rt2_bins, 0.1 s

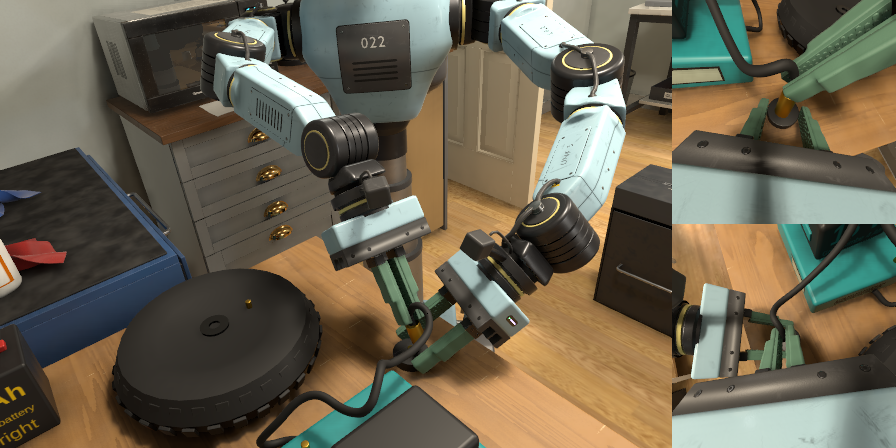R 664 70 973, 49 36 -80, 60 -80 0, 7. L 662 77 918, 31 -77 -56, -93 -38 1, 43. Camera 1097 93 1356, -84 -18 -51, -14 98 -11

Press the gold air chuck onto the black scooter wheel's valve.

0 128 127 135 125 130 127 254 128 128 128 128 128 128 117
